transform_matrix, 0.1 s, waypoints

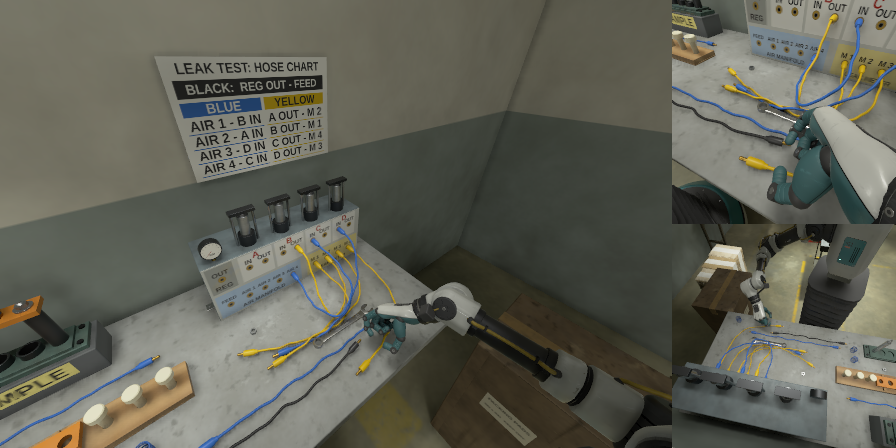R 363 -267 899, -21 50 -84, 92 39 0, 18, tips 17 24 106, 17 70 108, 6 43 74, -10 40 66, -21 39 60. Base. Head -22 33. Camera 82 -39 1500, 77 -31 -56, -38 -93 0
matrix: -0.324 0.922 -0.210 0.363 0.773 0.387 0.503 -0.267 0.545 0.001 -0.838 0.899; gripper: 0.018; thumb: 0.017 0.024 0.106; index: 0.017 0.070 0.108; middle: 0.006 0.043 0.074; ring: -0.010 0.040 0.066; little: -0.021 0.039 0.060
base: 0.000 0.000 0.000
head: -0.385 0.578

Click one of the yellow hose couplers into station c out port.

matrix: -0.329 0.921 -0.210 0.357 0.774 0.390 0.500 -0.253 0.542 0.002 -0.841 0.881; gripper: 0.017; index: 0.017 0.069 0.107; ring: -0.010 0.040 0.065
head: -0.388 0.592
